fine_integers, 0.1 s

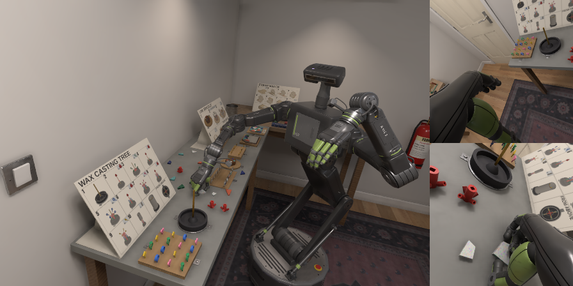R 663 -46 -4, 1 0 -100, 91 42 1, 25, tips 17 19 107, 16 75 107, 6 44 74, -10 40 66, -21 39 60. L 428 390 360, 1 0 -100, -100 -1 -1, 96, tips 15 12 123, 21 -106 124, 4 -106 125, -13 -107 122, -28 -104 102. Base. Camera 1133 908 736, -44 -80 -40, -89 45 7
66252,-4599,-387,16867,26458,66,2497,1650,1919,10672,1643,7470,10734,620,4363,7428,-958,4001,6594,-2143,3902,5958,42768,39035,35972,-22228,22083,-88,9600,1501,1197,12309,2111,-10565,12424,400,-10619,12530,-1256,-10691,12154,-2816,-10436,10223,0,0,0

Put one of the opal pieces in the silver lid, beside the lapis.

66209,-4666,-144,16840,26466,74,2537,1651,1910,10685,1640,7538,10790,622,4364,7437,-963,4001,6553,-2085,3902,5897,42778,39050,35973,-22226,22076,-87,9600,1500,1196,12309,2112,-10564,12424,400,-10617,12530,-1257,-10692,12153,-2816,-10435,10223,2,5,0
